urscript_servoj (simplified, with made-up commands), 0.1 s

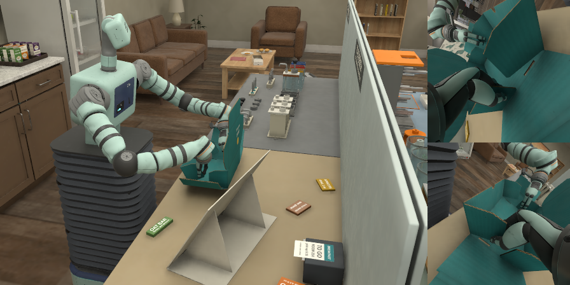R joints 53 42 -44 87 119 -89 -20, 470 -110 48, -18 0 -98, 1 100 -1, 0, tips 13 34 103, 17 43 105, 1 44 105. L joints 41 39 -32 93 90 -74 -40, 533 131 34, 35 0 -94, 1 100 0, 0, tips 13 -34 104, 18 -43 106, 4 -44 105. Torso joints 227. Base. Camera 909 -1549 878, -23 88 -41, 97 25 -1
right: servoj([0.9184, 0.7327, -0.7705, 1.5189, 2.0695, -1.5472, -0.3408])
right: rq_move(255)
right: set_thumb([0.013, 0.034, 0.103])
right: set_index([0.017, 0.043, 0.105])
right: set_middle([0.001, 0.044, 0.105])
left: servoj([0.7242, 0.6838, -0.5669, 1.6275, 1.5740, -1.2867, -0.7053])
left: rq_move(255)
left: set_thumb([0.013, -0.034, 0.104])
left: set_index([0.018, -0.043, 0.106])
left: set_middle([0.004, -0.044, 0.105])
set_torso([0.227])
set_base([0.000, 0.000, 0.0000])

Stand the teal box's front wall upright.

right: servoj([0.9202, 0.6998, -0.7727, 1.4459, 2.0500, -1.5431, -0.3912])
right: set_thumb([0.017, 0.060, 0.089])
right: set_index([0.016, 0.025, 0.095])
right: set_middle([0.004, 0.035, 0.100])
left: servoj([0.7281, 0.6792, -0.5694, 1.6125, 1.5789, -1.2889, -0.7113])
left: set_thumb([0.021, -0.063, 0.087])
left: set_index([0.015, -0.017, 0.090])
left: set_middle([0.004, -0.039, 0.103])
set_base([0.000, 0.000, 0.0001])
